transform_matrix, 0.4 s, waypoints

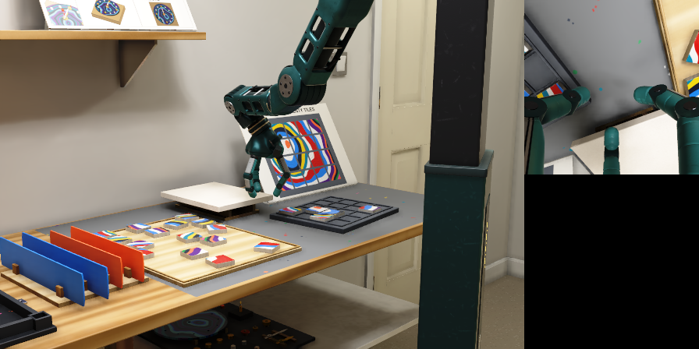R 401 -269 92, 5 1 -100, 98 20 5, 57, tips 0 -36 153, 32 19 152, -32 18 152. Base. Camera -233 1374 479, 35 -92 -19, -93 -36 0
matrix: -0.205 0.978 0.046 0.401 0.979 0.205 0.013 -0.269 0.003 0.047 -0.999 0.092; gripper: 0.057; thumb: 0.000 -0.036 0.153; index: 0.032 0.019 0.152; middle: -0.032 0.018 0.152
base: 0.000 0.000 0.000

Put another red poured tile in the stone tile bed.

matrix: -0.138 0.975 0.174 0.467 0.948 0.181 -0.260 -0.180 -0.285 0.129 -0.950 0.083; thumb: 0.000 -0.037 0.153; index: 0.032 0.018 0.152; middle: -0.031 0.019 0.152
base: 0.000 0.000 -0.001
